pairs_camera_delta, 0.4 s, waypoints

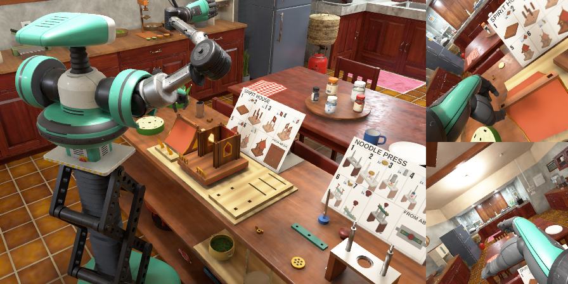R -53 -543 1458, 0 -32 95, 95 -28 -10, 96, tips 15 -12 123, 21 106 124, 4 103 126, -13 105 122, -28 104 102. L -170 -171 1857, -3 85 53, -78 32 -55, 20, tips 15 -23 124, 15 -72 125, 6 -43 74, -10 -40 66, -21 -39 59. Base. Camera 986, 0 -86 -51

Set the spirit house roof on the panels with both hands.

R: position x=+0 y=+0 z=+0 grip=-25 thumb thumb_x=+0 thumb_y=+0 thumb_z=+0 index index_x=-5 index_y=+0 index_z=+0 middle middle_x=+2 middle_y=-59 middle_z=-47 ring ring_x=+2 ring_y=-66 ring_z=-52 little little_x=+6 little_y=-65 little_z=-39 | L: position x=+0 y=+0 z=+0 thumb thumb_x=+0 thumb_y=+0 thumb_z=+0 index index_x=+0 index_y=+0 index_z=+0 middle middle_x=+0 middle_y=+0 middle_z=+0 ring ring_x=+0 ring_y=+0 ring_z=+0 little little_x=+0 little_y=+0 little_z=+0 | base forward=+0 left=+0 turn_left=+0.0
